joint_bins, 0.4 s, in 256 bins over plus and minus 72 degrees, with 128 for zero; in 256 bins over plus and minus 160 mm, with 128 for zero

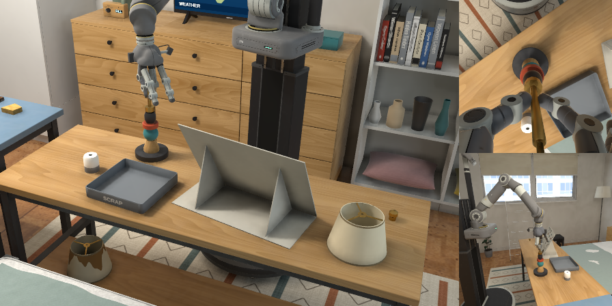R joints -6 40 -27 103 16 53 -120, 578 -124 248, 3 6 -100, 36 93 7, 6, tips 0 -17 175, 30 115 164, 0 12 177, -30 116 164. Torso joints 831. Base. Camera 1821 1106 940, -72 -51 -47, -59 81 3

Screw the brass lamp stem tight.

108 134 105 133 149 128 199 0 128 128 128 128 120 133 128 128 128 128 120 133 128 128 128 128
